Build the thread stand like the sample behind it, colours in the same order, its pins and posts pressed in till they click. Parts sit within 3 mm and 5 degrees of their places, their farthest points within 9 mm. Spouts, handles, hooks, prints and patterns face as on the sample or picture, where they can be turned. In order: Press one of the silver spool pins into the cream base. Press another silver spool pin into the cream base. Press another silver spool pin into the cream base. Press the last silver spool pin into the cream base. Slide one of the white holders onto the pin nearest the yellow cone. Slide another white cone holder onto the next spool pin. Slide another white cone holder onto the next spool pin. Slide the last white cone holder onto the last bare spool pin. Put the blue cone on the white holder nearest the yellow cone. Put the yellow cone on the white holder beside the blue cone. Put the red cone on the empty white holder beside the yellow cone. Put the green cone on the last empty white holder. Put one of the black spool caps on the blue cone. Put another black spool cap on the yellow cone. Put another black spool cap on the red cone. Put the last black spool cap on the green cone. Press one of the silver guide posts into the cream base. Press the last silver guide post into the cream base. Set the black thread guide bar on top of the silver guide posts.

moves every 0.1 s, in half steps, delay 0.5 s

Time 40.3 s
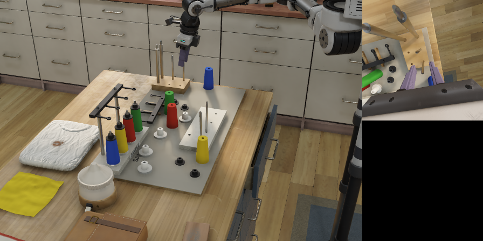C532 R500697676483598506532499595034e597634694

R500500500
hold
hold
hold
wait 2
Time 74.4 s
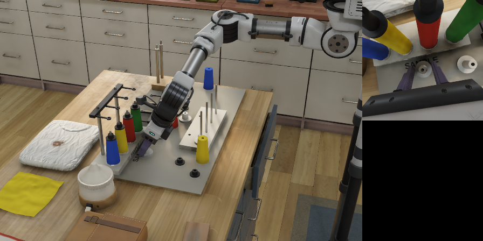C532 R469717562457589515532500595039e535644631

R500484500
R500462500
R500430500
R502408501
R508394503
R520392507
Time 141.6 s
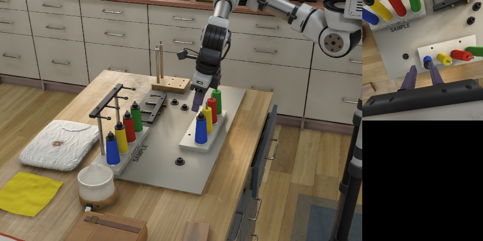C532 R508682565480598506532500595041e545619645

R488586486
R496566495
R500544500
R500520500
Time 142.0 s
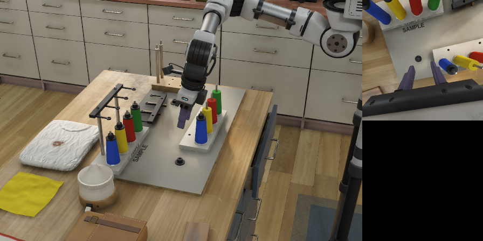C532 R499690554481598507532500595040e539624635

hold
R500500500
hold
R500502500
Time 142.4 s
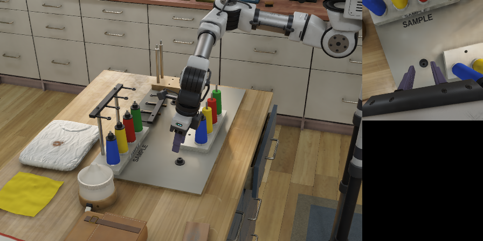C532 R496707550481598507532500595040e536633629

R500514500
R500526500
R500534500
R500536500
R502528501
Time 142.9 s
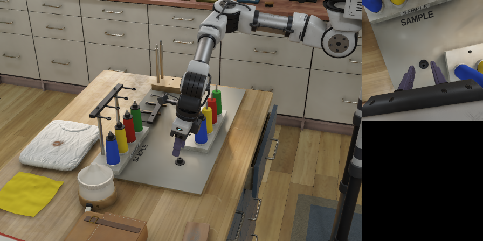C532 R496710550480598507532500595040e536634629

R500518500
hold
hold
hold
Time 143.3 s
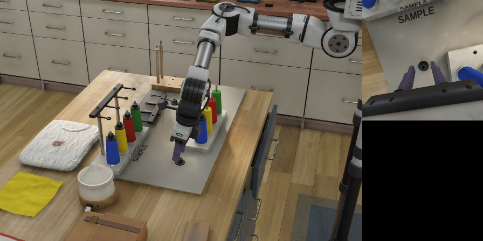C532 R496716550480598507532500595040e535638629

R502500501500500500470
hold
R500500500
hold
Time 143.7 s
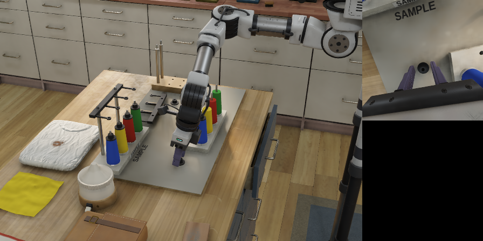C532 R496718550480598507532500595040e535639629

hold
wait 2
R500500500500500500495
R500500500500500500504
hold
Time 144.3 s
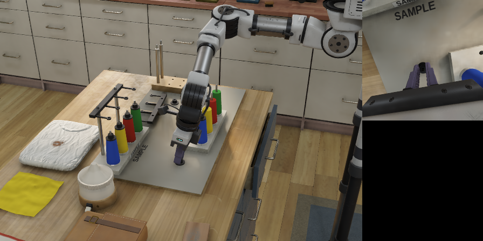C532 R496718550480598507532500595015e535639629

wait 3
R500486500
R500466500
R500436500
R500412500
R504400505e511454516
R509398515e513456520
R519402527
R530412540
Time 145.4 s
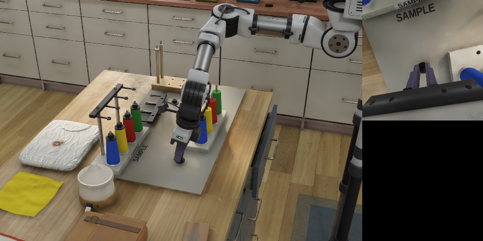C532 R496714550480598507532500595015e535635629

R542430557
R551450572
R558474582
R561492585
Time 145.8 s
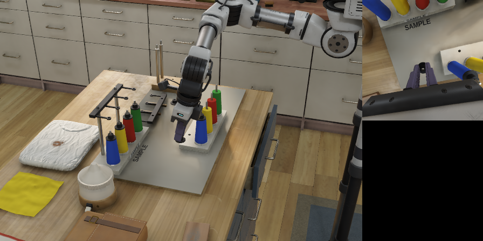C532 R497696551480598507532500595015e537628632

R561504585
R556508578
R545508560
R529508538
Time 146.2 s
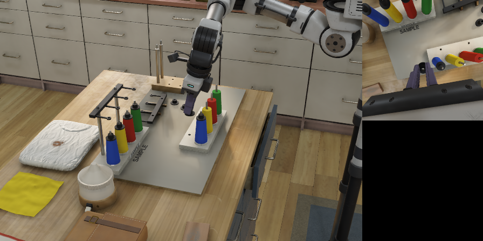C532 R505680562480598507532500595015e544619644

R514504518
hold
hold
hold
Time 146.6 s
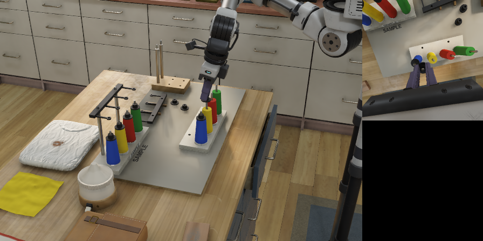C532 R519680581479598507532500595015e558617664

R492502504
R484506505
R481512505
R484514505
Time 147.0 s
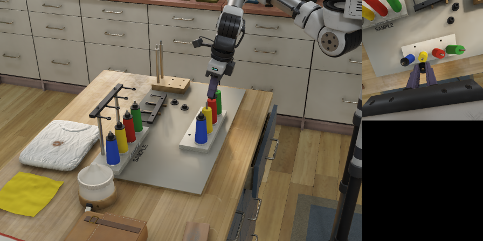C532 R522680584480598507532500595015e560617666

R489516504
R493516502
R497518500
R500518500
R500518500
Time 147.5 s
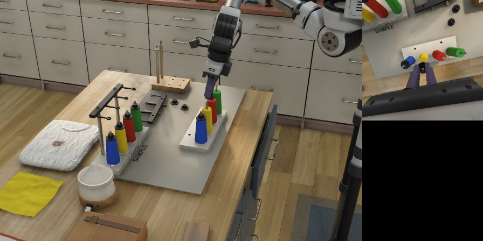C532 R519682586480598507532500595015e559619667

R500520500e496518505
R500524500
R500532500
R499534502
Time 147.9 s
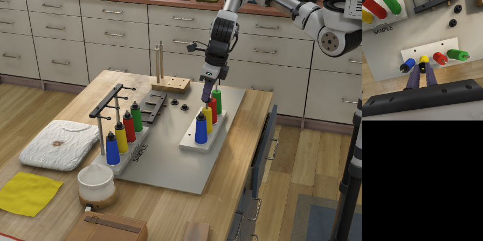C532 R517686586480598507532500595015e559620667

R499534502
R500530500
R500530500
R500530500
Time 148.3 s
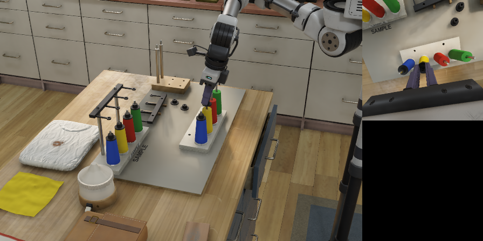C532 R517689586480598507532500595015e558623667

R499528502500500497500
hold
hold
R500516500
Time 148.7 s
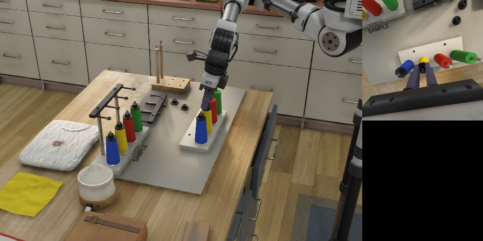C532 R517692586479598507532500595016e557624667

R503504500500500497516
R503502500
hold
hold
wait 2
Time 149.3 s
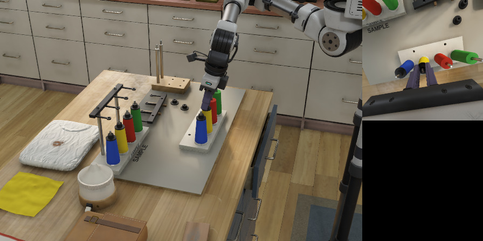C532 R517693586479598507531500595016e557625667

hold
hold
R500486500
R498470503
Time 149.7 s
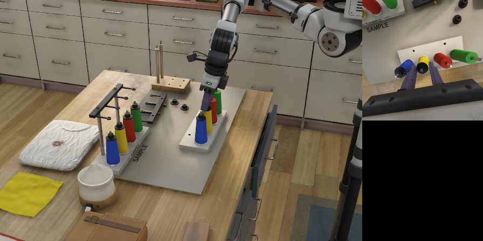C532 R517693586480598507531500595032e557625667

R495452514
R491448525500500500508
R482470547
R473504565
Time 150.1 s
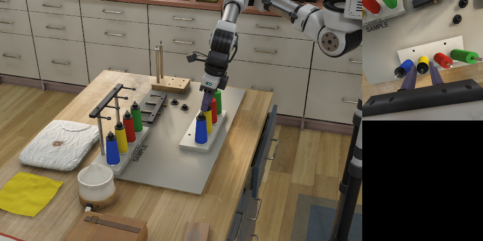C532 R517693586480598507531500595032e557625667

R470534575
R469550577
R469556577
R469556580
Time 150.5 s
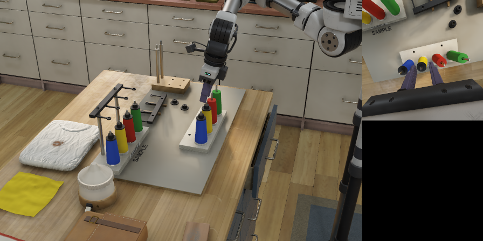C532 R516683590480598506531500595032e562620670

R469556580
R470556578
R471554574
R474550571
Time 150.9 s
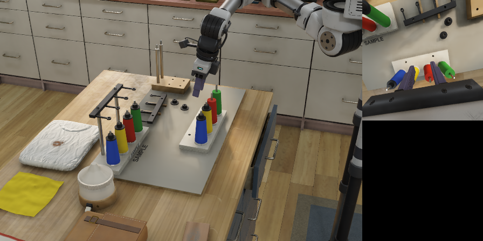C532 R511689603480598506531500595040e568625677

R479536554
R486524535
R493510515
hold
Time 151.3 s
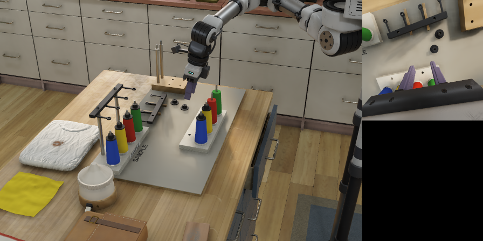C532 R504702622481598506531500595040e576633684

hold
R501512498
R500526500
R500536500
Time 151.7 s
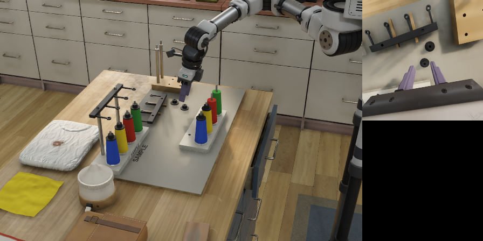C532 R500709631481598506531500595040e578636686

R500536500
R501528498
R500518500
R500508500
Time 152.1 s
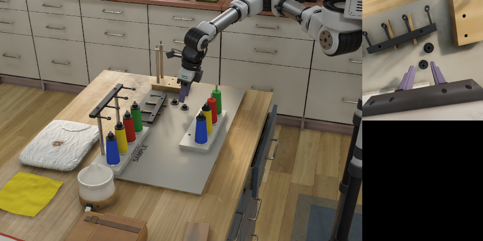C532 R500712632481598507531500595040e578638686

hold
hold
R500500500500500500470
hold
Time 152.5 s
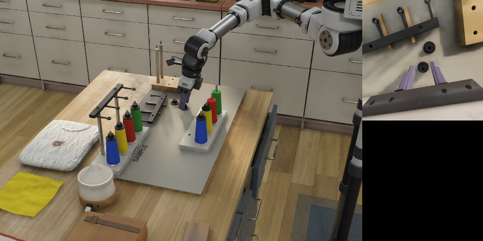C532 R500718632480598507532500595040e578641686

hold
hold
hold
hold
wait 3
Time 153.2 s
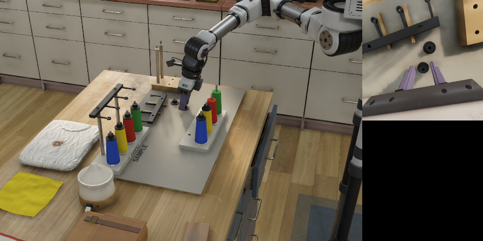C532 R500718632480598507532500595031e578641686

hold
R500486500
R500470500
R500442500
R501418498
R506404492
R512404484
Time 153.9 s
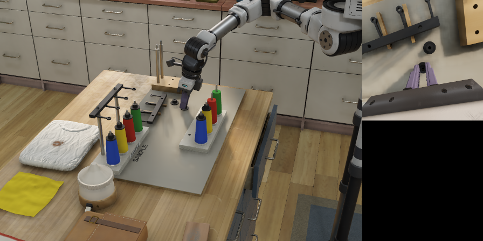C532 R500718632480598507532500595016e578640686

R522410471
R533418460e505460494
R545434444e500468493
R554450433500500500500
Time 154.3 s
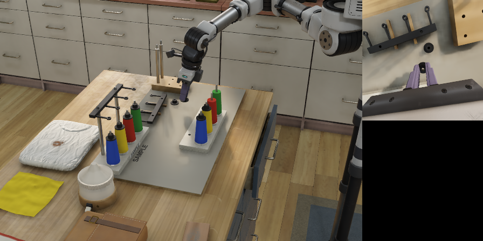C532 R500705632480598507531500595016e579632686

R559468427
R562482426
R563494425
R559500429
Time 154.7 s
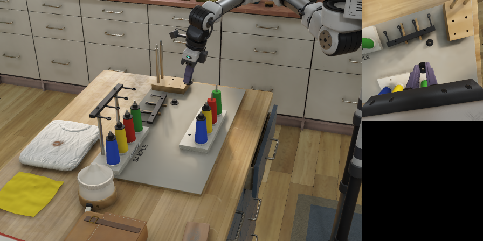C532 R505688626480598507531500595016e580625685

R546504447
R528502466
R512500484
R504500495
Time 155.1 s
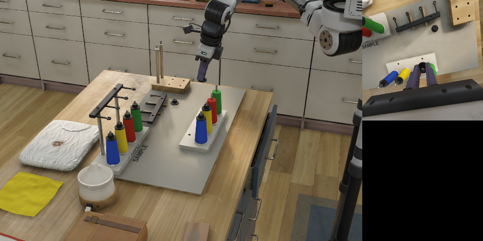C532 R516680611480598507531500595016e578619682

hold
hold
R490502503
R484504505
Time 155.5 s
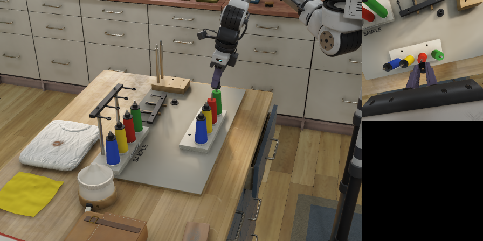C532 R526681600480598507531500595016e574616678

R481510505
R482516504
R488518503
R493516502
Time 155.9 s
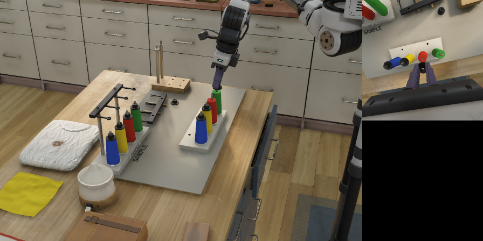C532 R526681599480598507531500595016e573616678

R499516502
R500518500
R500518500
R500520500
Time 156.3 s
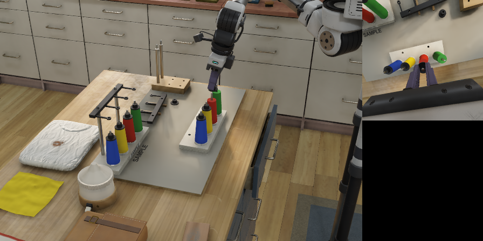C532 R523683600480598507531500595016e572617678

R502524501
R500530500
R499532502
R499532502
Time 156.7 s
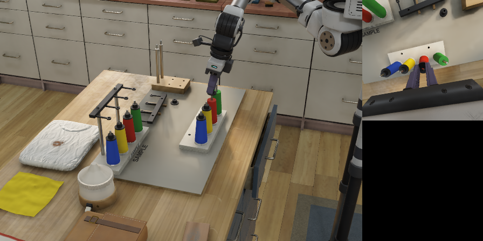C532 R522687600480598507531500595016e572619678

R499528502
R500530500
R499532502
hold
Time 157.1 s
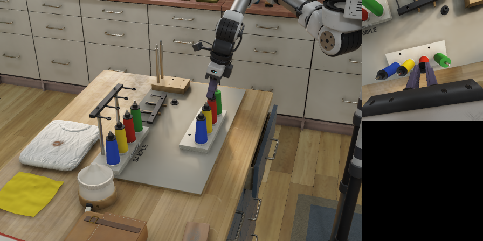C532 R522691600480598507531500595016e571621678

R499528502500500497504
hold
hold
hold
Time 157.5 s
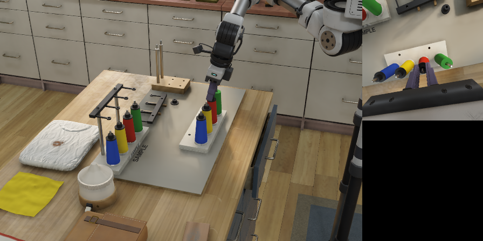C532 R522693601479597507532500595017e570622678

hold
hold
R502514501
R503504500500500497516
R503502500
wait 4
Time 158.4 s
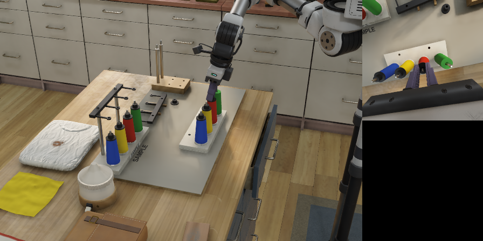C532 R522693601480598507531500595030e570622678

R500486500
R499470502
R491458511
R483456522500500500508
R468482541
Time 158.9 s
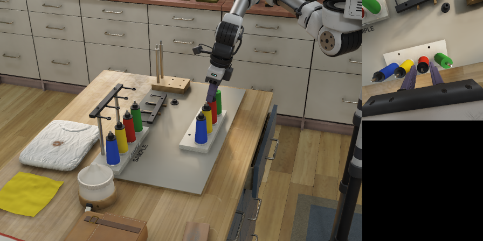C532 R522693601480598507531500595032e570622678

R455514556
R446540567
R445548569
R446550570
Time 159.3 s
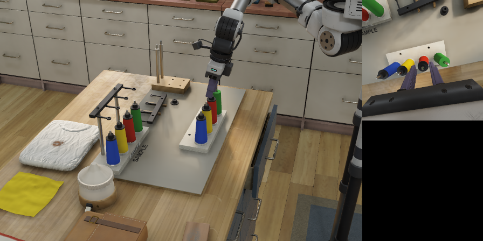C532 R521687602480598507531500595032e573619679

R446550570
R445550571
R445550571
R448548568
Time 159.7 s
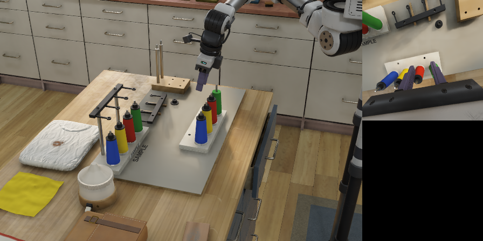C532 R513689612480598506531500595040e576622682

R451546563
R463534548
R474522531
R489510514
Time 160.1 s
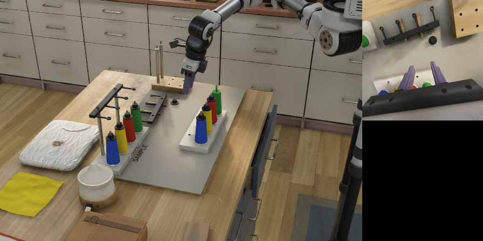C532 R501700629481598506531500595040e578631685

hold
hold
hold
R500512500
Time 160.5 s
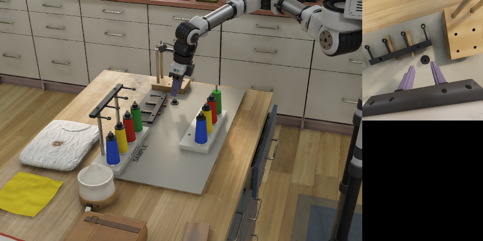C532 R492709641481598506531500595040e577636685

R500526500
R500536500
R500536500
R500528500
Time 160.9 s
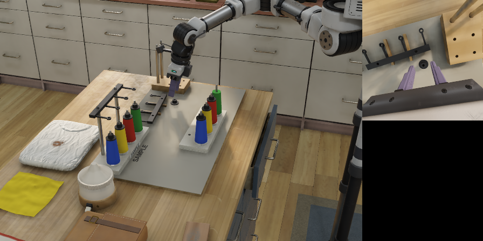C532 R491710642481598507531500595040e577636686

R500516500
R500508500
hold
hold
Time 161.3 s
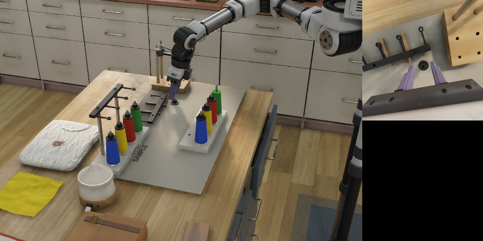C532 R491715642480598507532500595040e577639685

R500500500502500501470
hold
hold
hold
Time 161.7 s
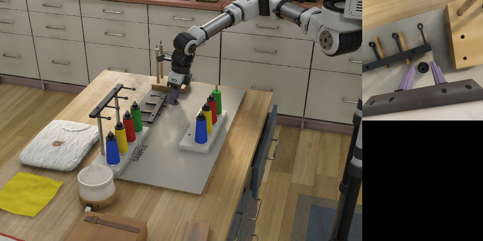C532 R491718642480598507532500595040e576641685

hold
hold
hold
hold
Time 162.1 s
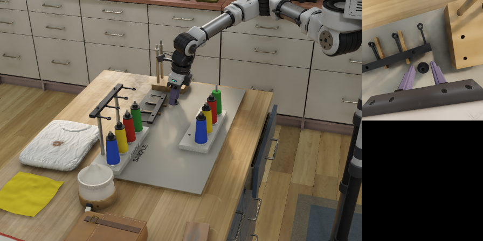C532 R491718642480598507532499595040e576641685

R500500500500500500494
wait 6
R500484500
R500464500
R500432500
R502410497e509462502
R512398491
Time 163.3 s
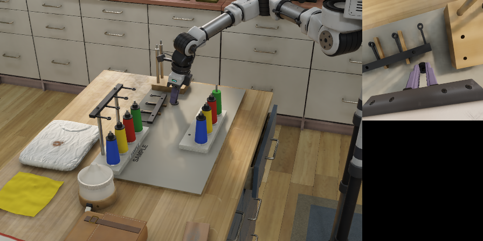C532 R491718642480598507532499595016e576640685

R524398485
R541406473
R556418463
R571440451498502499500
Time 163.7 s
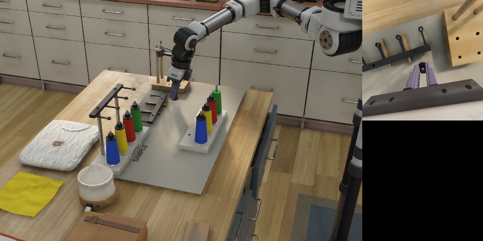C532 R491708642480598507532499595016e578634686

R580460445
R586480440
R590492438
R590500438
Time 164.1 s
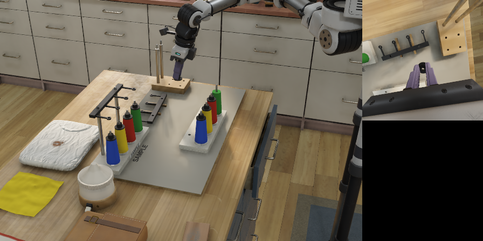C532 R496690639479598507531499595016e581626686

R584502443
R564502456
R543502470
R521502486
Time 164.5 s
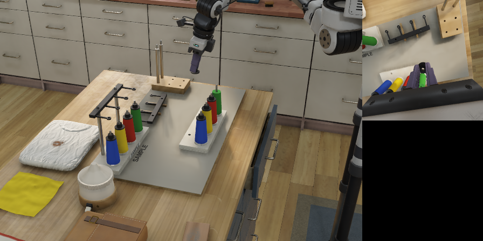C532 R512680627479598507532500595016e587619687

hold
hold
R500500500
R498500499
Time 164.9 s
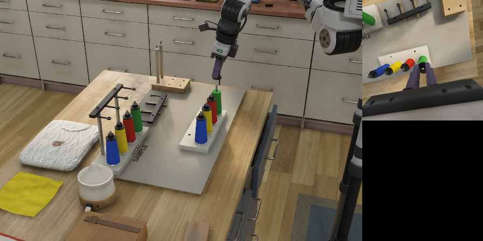C532 R528680616479598507532500595016e590615687

R492502501
R484506505
R482510507500498500500
R484514505
R489516504
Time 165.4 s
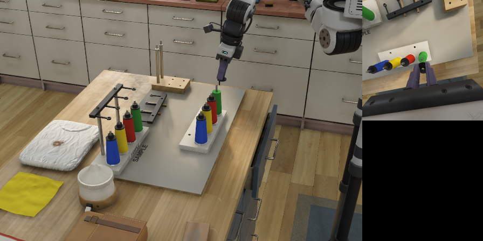C532 R531680614480598507532500595016e590615687

R494516501
R497516500
R500518500
R500520500
